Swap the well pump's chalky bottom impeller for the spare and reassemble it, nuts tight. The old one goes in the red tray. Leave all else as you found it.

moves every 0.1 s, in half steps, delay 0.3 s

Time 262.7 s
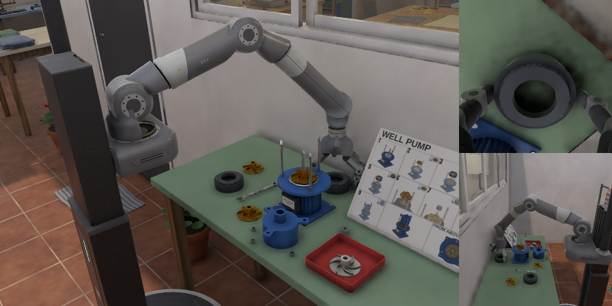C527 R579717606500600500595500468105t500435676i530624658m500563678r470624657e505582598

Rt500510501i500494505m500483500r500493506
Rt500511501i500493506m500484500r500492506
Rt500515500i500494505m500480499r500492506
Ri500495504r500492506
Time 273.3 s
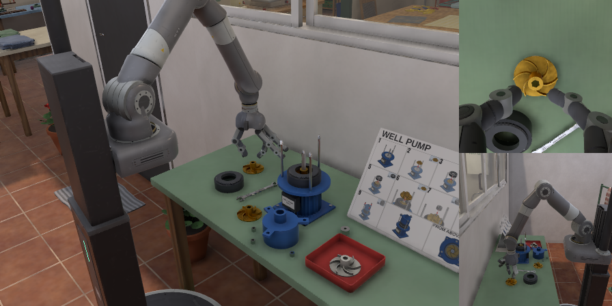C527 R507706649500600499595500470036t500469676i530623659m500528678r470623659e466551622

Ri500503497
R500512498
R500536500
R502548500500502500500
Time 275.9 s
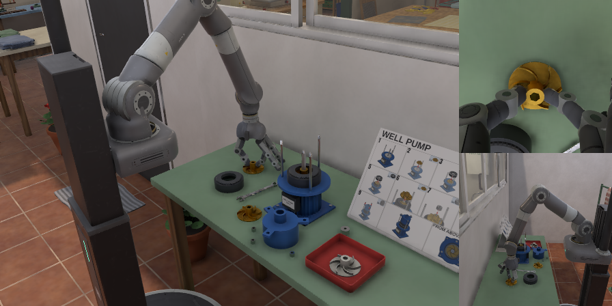C527 R507715648500600500595500469020t500477676i530608671m500520678r470606671e470556624

R527418450500494500500i500498501
R531420445500494502500i500496502r500495503
R532422443500494502500i500498501r500496502
R534426439498494500500i500497501
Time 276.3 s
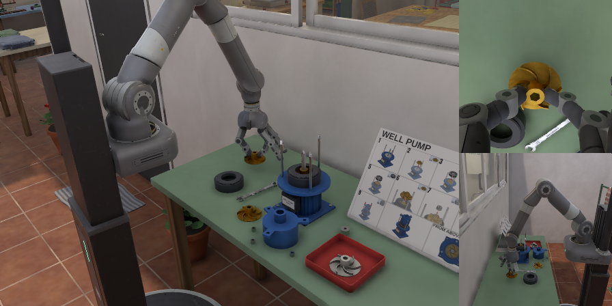C527 R511697640501600500596499473020t500477675i530607671m500520678r470601674e465544614

R533428437498494500500i500496502r500499500
R535428436r500499500
R537430436498496500500i500495502r500499500
R537430434498494500500r500497501
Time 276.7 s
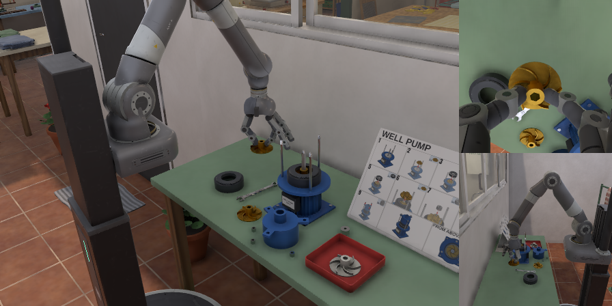C527 R517682629500600500597500477020t500477675i530603673m500520678r470597676e462534601

R537430434500494500500
R537432434500494502500i500497501
R537434432498494502500
R539436432498494500500
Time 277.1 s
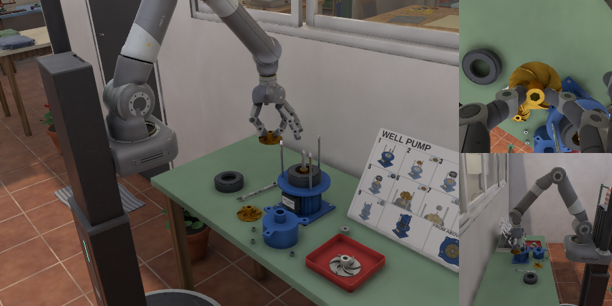C527 R525667614501600500598500481020t500477675i530597675m500520678r470595676e458528590

R538438430500494500500
R540442428500494500500
R542448423498494500500
R544466423498496500500
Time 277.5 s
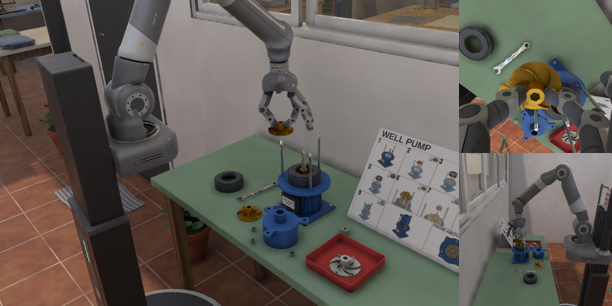C527 R533653599500600500599500485020t500477675i530595676m500520678r470594676e455525581

R543492421498494500500
R535522436500494500500
R521548463500496500500
R506546487
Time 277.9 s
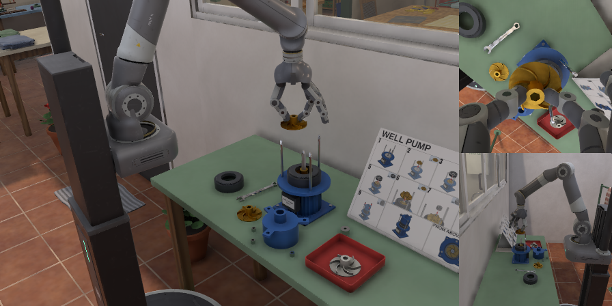C527 R542644582500600500599500490020t500477675i530595676m500520678r470594676e458525577

R500522498
hold
hold
hold
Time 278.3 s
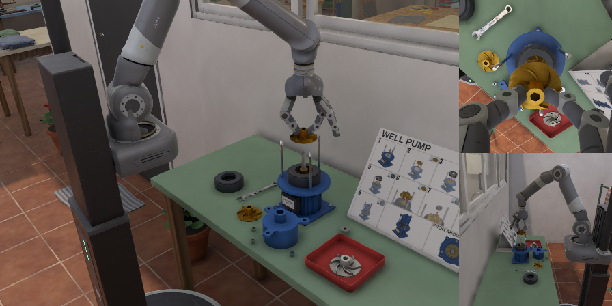C527 R546652575499600500600501493020t500477675i530595676m500520678r470594676e464528577

R500522502
R500544502
R500550502
R498542502
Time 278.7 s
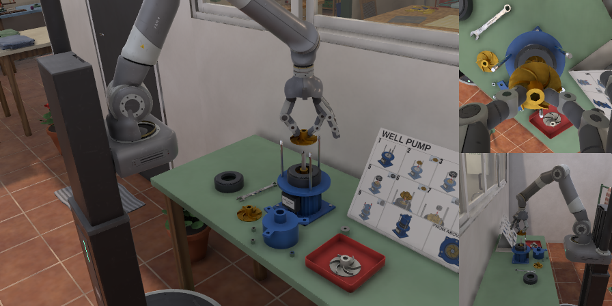C527 R546654575500600500600500492020t500477675i530595676m500520678r470594676e465529577

R498536500
R498538498
R500552498
R500564500
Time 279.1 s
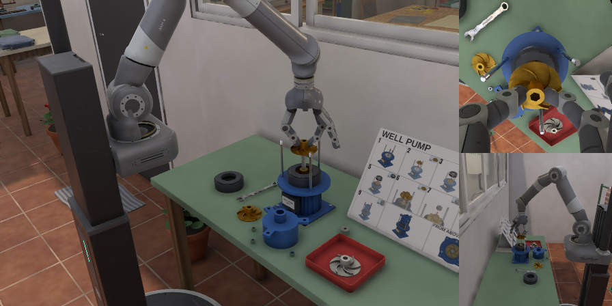C527 R546663576500600500600500493020t500477675i530595676m500520678r470594676e470532579

R500554500
R500536500
R500516500
R500504500
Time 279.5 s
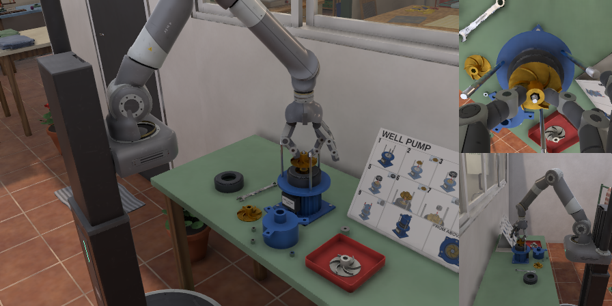C527 R546675575499600500600501492020t500477676i530595676m500520678r470594676e477537580

hold
hold
R500502500t500506498m500492497
Rt500499500m500499500
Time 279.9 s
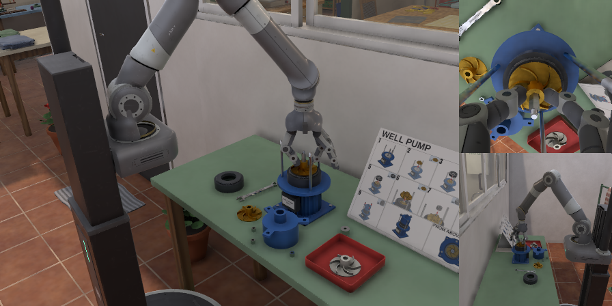C527 R546679575500600500600500492020t500477676i530595676m500520678r470594676e479538580

R500500500t500498500m500501500
Rt500497500m500503500
Rt500496500m500504500
Rt500492500i500508496m500509500r500509496
Rt500482500i500516491m500516500r500519490
Rt500471499i500517491m500523500r500520488
Rt500461497i500516490m500527500r500516489
Rt500466498i500513491m500528500r500513490
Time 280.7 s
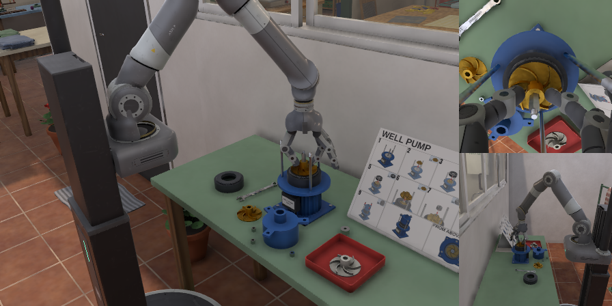C527 R547679575500600500600500492032t500471676i530598674m500526678r470598675e479538580

Rt500473500i500512491m500530500r500510492
Rt500487501m500520500r500507494
Ri500505496
hold
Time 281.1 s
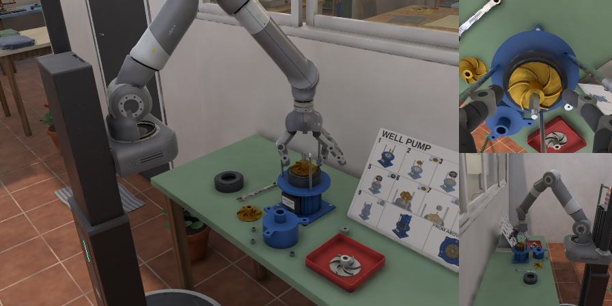C527 R547679575500600500600500492100t500434675i530618663m500557679r470619661e479538580

Rr500501499
hold
hold
hold
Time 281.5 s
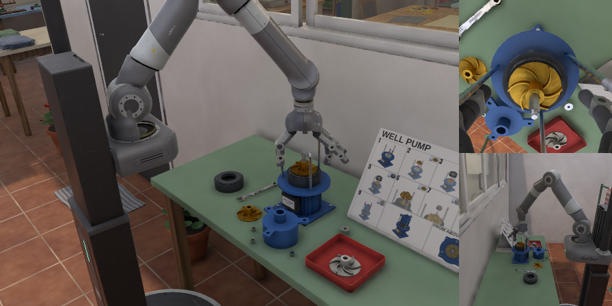C527 R547679575500600500600500492123t500425676i530625657m500572678r470624657e479538580

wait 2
R500482500
R500452500
R498424500
R498408500
R491406507500498500500
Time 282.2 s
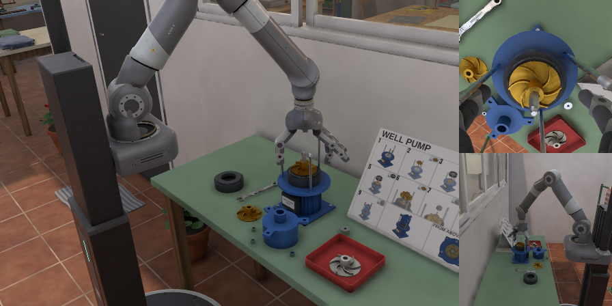C527 R547674575500600500600500492124t500425676i530625657m500572678r470624657e476536579

R476416518500496500500
R454444533498494502500
R432484548498494502500
R423518557500492502500
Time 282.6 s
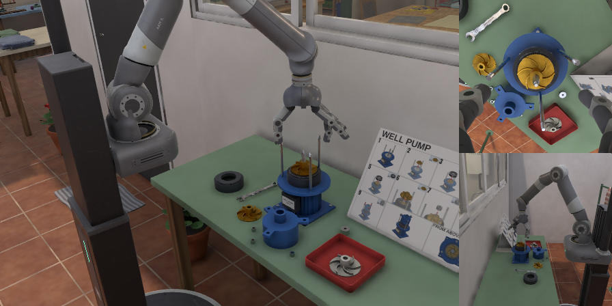C527 R543653578501600500600499494124t500425676i530625657m500572678r470624657e463528577

R421532558500492502500
R421536556500492502500
R423540555500492500500
R425544553500492500500
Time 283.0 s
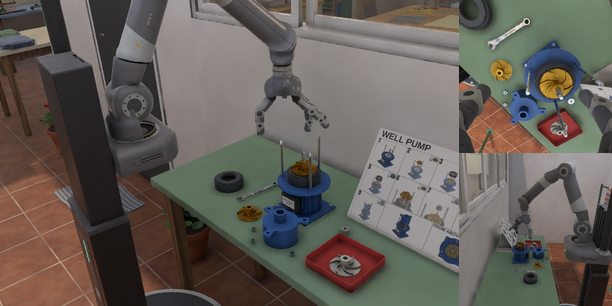C527 R528655589501600500600499499124t500425676i530625657m500572678r470624657e453523578

R425546553500492502500
R427550553500492502500
R428552551500494500500
R430556548502494500500
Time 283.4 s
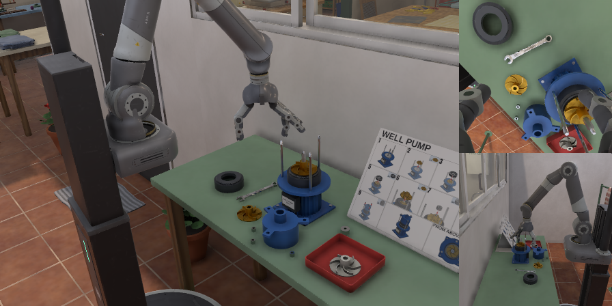C527 R511665601500600500600500506124t500425676i530625657m500572678r470624657e448522581

R434562546502492500500
R439568543500492502500
R445574540500492502500
R452580535502492500500
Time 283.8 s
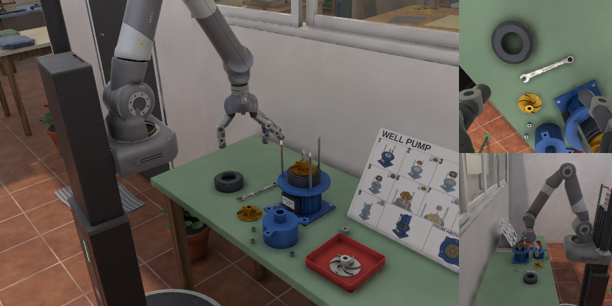C527 R496678612501600500599499511124t500425676i530625657m500572678r470624657e450524588

R461586526502492500500
R472584518502494500500
R487574510502494500500
R494550503
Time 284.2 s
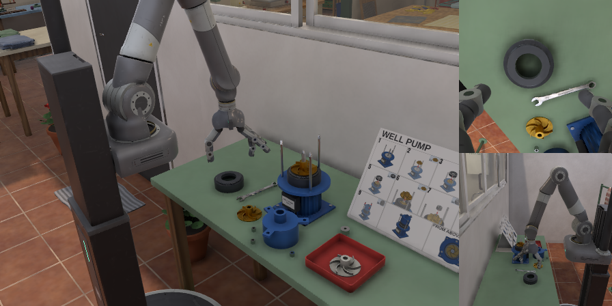C527 R485696619500600499599500517124t500425676i530625657m500572678r470624657e459533602

R498520500
hold
hold
hold
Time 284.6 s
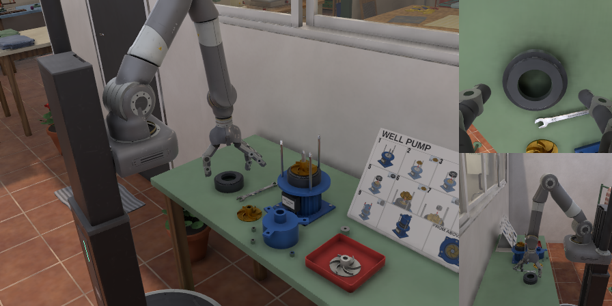C527 R483707621500600499598500520124t500425676i530625657m500572678r470624657e467541609

hold
R502524500
R504546499
R504548499
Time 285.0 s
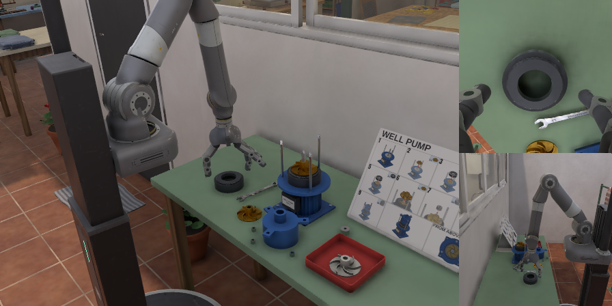C527 R483707621500600500598500519124t500425676i530625657m500572678r470624657e467541608

R500536500
R498518500
hold
hold
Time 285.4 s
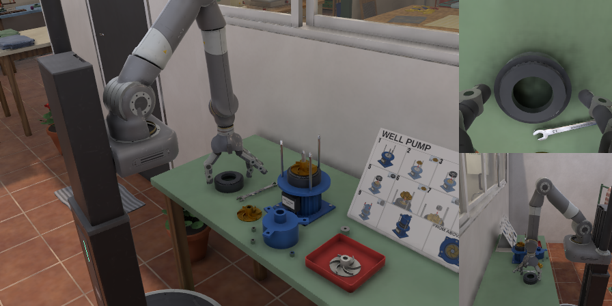C527 R484716621500600500598500519124t500425676i530625657m500572678r470624657e474549612

hold
Rt500509500m500493499
Rt500513500m500489499
Rm500489500
Rt500500501m500494500
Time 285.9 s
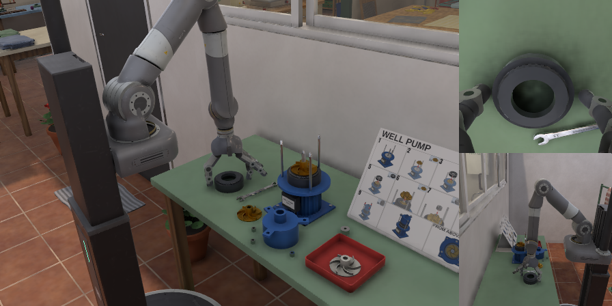C527 R484717621500600500598500519122t500426676i530625657m500571678r470624657e474549613

Rt500495501m500496501
Rt500500501i500498502m500488501r500497503
Rt500508501i500494505m500482500r500494505
Rt500511501i500491508m500481500r500493506
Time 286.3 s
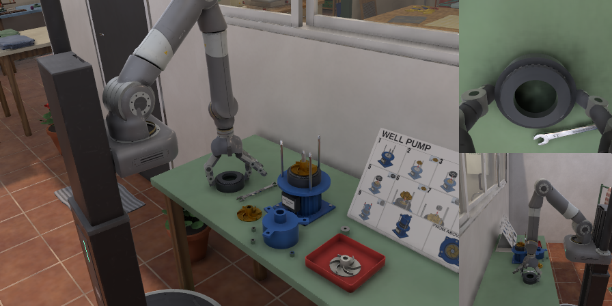C527 R484717621500600500598500519109t500431676i530625657m500563678r470624657e474549613

Rt500515500i500491507m500480498r500492506
Rt500515500i500492506m500480499r500492506
Rt500515500i500492506r500492506
Ri500492505r500492505
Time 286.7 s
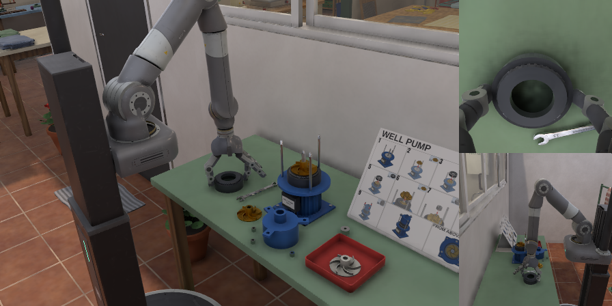C527 R484717621500600500598500519104t500431676i530617664m500558678r470618662e474549613

Ri500492505m500479499r500492505
R500488500i500495503r500492505
R500468500i500494503r500492505
R502444498500502500500i500494503r500492504
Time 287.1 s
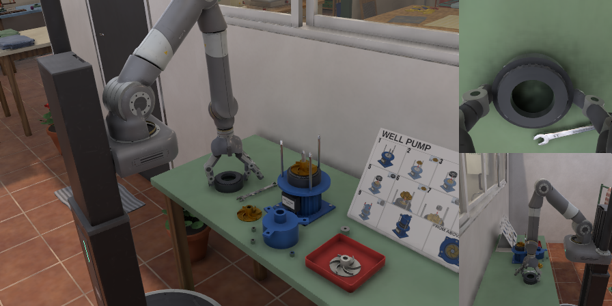C527 R484717621500600500598500519104t500432676i530607671m500559678r470608669e474549613

R504420497500504500500r500492504
R507406495500506500500i500495502r500494503
R513400490500506500500i500495502r500496502
R518400487498506502500
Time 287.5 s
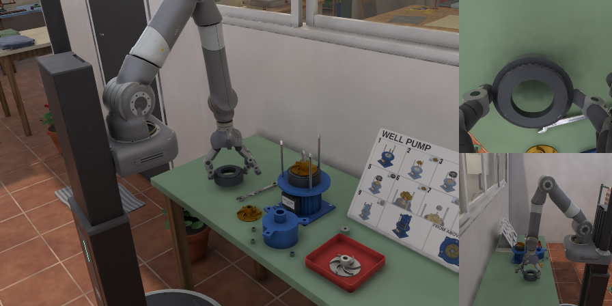C527 R484705620500600500598500518104t500432676i530601674m500559678r470599674e466540607

R524402482498506502500i500497501
R531404479500506500500
R538408472500506500500
R548414467498508500500
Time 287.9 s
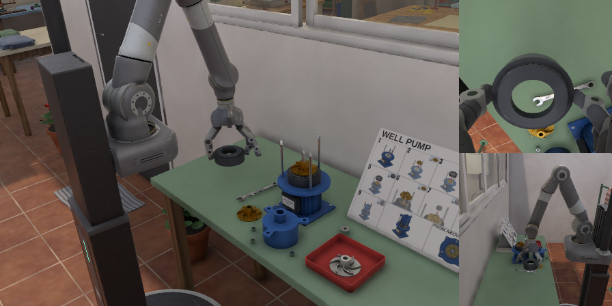C527 R488683618500600500599500513104t500432676i530596676m500559678r470595676e450526593

R555420462498508500500
R563428457498506502500
R570438452498506502500
R576448449498506500500
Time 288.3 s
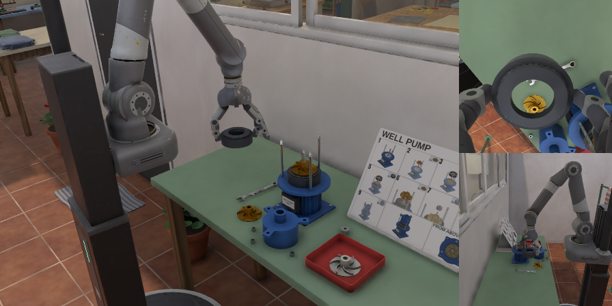C527 R499662609501600501600499507104t500432676i530595676m500559678r470595676e440520580

R577454447498506500500
R579462444498506500500
R581468442500506498500
R581472442500506498500
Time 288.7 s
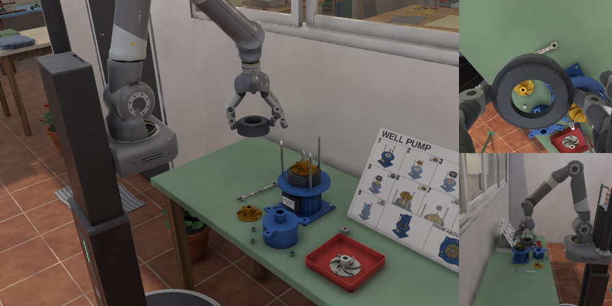C527 R513652599500600500600500504104t500432676i530595676m500559678r470595676e441520576

R583476442500508500500
R583486442498508500500
R583500442498506500500
R568518450500506498500
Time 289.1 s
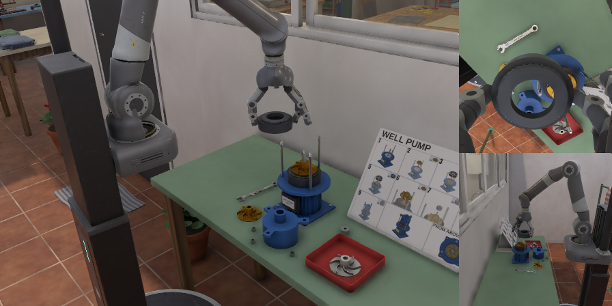C527 R534645585500600501600500498104t500432676i530595676m500559678r470595676e450522577

R546540467
R522540485500502498500
R508520497500502498500
hold
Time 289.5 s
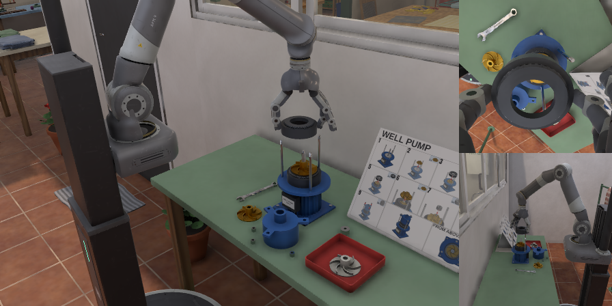C527 R547651575499600500600501494104t500432676i530595676m500559678r470595676e463528578

hold
hold
R500520502
R500544502
